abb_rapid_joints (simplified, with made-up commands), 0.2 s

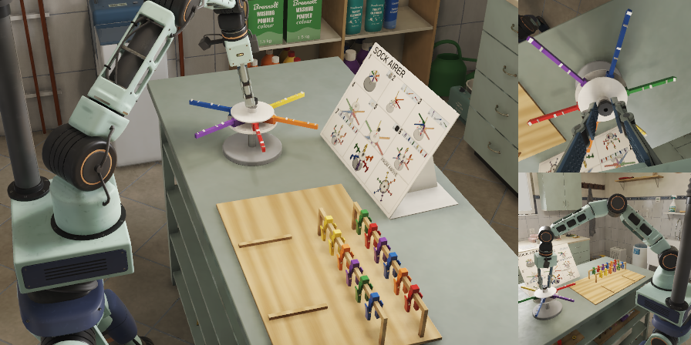R joints -30 44 26 77 -29 56 -108, 489 441 1023, 19 6 -98, 13 99 8, 29. Torso joints 407. Base. Camera 3 -1294 1980, 24 80 -55, 96 -28 0
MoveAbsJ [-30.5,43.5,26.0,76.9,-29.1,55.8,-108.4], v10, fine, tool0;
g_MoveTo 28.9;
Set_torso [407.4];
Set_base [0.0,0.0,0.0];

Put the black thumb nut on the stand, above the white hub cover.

MoveAbsJ [-30.5,43.5,26.0,76.9,-29.1,55.7,-108.3], v10, fine, tool0;
g_MoveTo 0.0;
Set_base [0.0,0.1,0.0];
